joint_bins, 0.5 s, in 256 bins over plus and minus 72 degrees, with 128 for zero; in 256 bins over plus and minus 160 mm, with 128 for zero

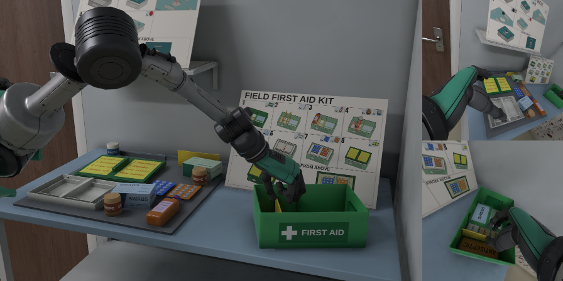R joints 33 133 -62 103 80 -31 100, 318 -721 93, 26 0 -97, 3 -100 1, 20, tips 15 29 124, 24 64 125, 6 64 125, -10 41 66, -21 39 59. L joints 55 40 -15 133 75 -75 72, 439 34 289, -10 -83 -55, -98 17 -7, 96, tips 15 12 123, 21 -106 124, 4 -106 125, -13 -107 122, -28 -104 102. Torso joints 167. Base. Camera -598 -711 507, 94 16 -29, 16 -99 -1

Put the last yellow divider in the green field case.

126 128 144 137 118 133 125 54 128 128 128 128 128 128 128 128 128 128 128 128 128 128 128 128 128 128 128 128 128 128 255 128 128 128 128 128 128 128 128 128 128 128 128 128 128 128 128 128 128 128
